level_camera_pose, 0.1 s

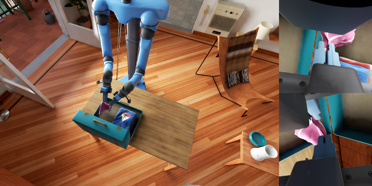R -246 1068 584, -16 78 -60, -30 -62 -73, 2. L -189 1090 563, -66 69 -31, 30 62 73, 7. Base. Camera 1310, 4 85 53, 100 -4 0
R439767396484578440470438427002 L453773391434569469530562573007 B500500500

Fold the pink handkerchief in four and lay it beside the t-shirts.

R439767396484578440470438427000 L453773391434569469530562573020
